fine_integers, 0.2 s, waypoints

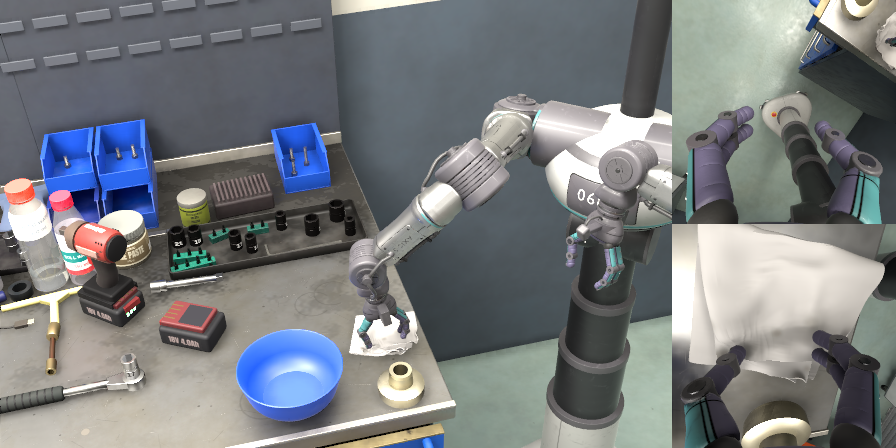R 327 -271 18, -13 10 -99, -76 63 16, 49, tips 0 -35 96, 8 26 97, -8 26 97. L 259 30 232, 23 -13 -97, -35 -94 5, 45, tips 0 29 96, 8 -27 97, -8 -28 97. Camera 1176 256 985, -66 -48 -58, -55 83 -7
32672,-27136,1778,13026,-27718,-2248,4924,0,-3451,9555,760,2616,9692,-760,2590,9685,25919,2998,23233,29794,-5277,3772,4529,0,2886,9565,760,-2720,9678,-760,-2824,9670

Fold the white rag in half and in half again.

32673,-27135,1178,13227,-28209,-795,2183,0,-1508,9376,760,1331,9442,-760,1332,9435,25962,2954,23285,29751,-5377,3856,4536,0,2912,9656,760,-2747,9680,-760,-2851,9671
